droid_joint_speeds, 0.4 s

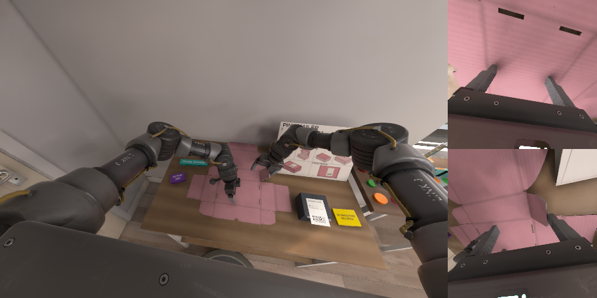R joints 80 14 -119 68 -45 10 -33, 579 -118 81, 0 25 -97, 3 -97 -25, 101. L joints 69 6 -114 76 -48 -11 70, 471 17 16, 1 -20 -98, 100 3 0, 99. Torso joints 876. Base. Camera 122 12 768, 64 11 -76, 17 -99 0

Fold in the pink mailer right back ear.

[0.02, 0.05, 0.06, 0.05, 0.03, 0.03, 0.00, 0.09, 0.00, 0.00, 0.00, 0.00, 0.00, 0.00, 0.00, 0.09, 0.000, 0.000, 0.000, 0.000]
